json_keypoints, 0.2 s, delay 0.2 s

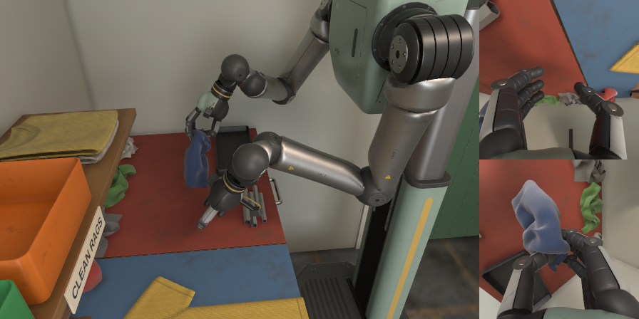R 518 -102 1003, 53 0 -85, 83 -18 52, 0, tips 0 -4 142, 23 1 144, 0 13 148, -23 1 143. L 488 147 906, 44 -28 -85, 50 87 -3, 49, tips 0 34 145, 23 -32 146, 0 -32 146, -23 -32 146. Base. Camera 444 830 1511, -5 -84 -54, -100 7 -3
{"right": {"points": [454.7, -102.2, 1104.7, 510.1, -100.6, 997.9, 526.8, -104.1, 1008.3], "thumb": [0.0, -4.3, 141.9], "index": [23.0, 0.6, 143.9], "middle": [0.0, 12.9, 147.7], "ring": [-23.0, 1.2, 143.4]}, "left": {"points": [435.0, 180.2, 1008.3, 504.7, 176.5, 904.9, 470.7, 117.1, 906.8], "thumb": [0.0, 33.9, 144.5], "index": [23.0, -32.1, 146.3], "middle": [0.0, -32.4, 146.5], "ring": [-23.0, -32.4, 146.4]}, "base": [0.0, 0.0, 0.000]}

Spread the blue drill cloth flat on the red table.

{"right": {"points": [455.6, -101.6, 1104.9, 510.9, -99.5, 997.9, 527.6, -103.1, 1008.4], "thumb": [0.0, 5.1, 137.0], "index": [23.0, -1.2, 143.2], "middle": [0.0, -0.4, 142.6], "ring": [-23.0, -0.5, 142.7]}, "left": {"points": [436.5, 180.9, 1007.8, 506.2, 177.9, 904.2, 471.9, 117.7, 906.1], "thumb": [0.0, 34.4, 144.6], "index": [23.0, -32.4, 146.3]}, "base": [0.1, 0.1, 0.000]}
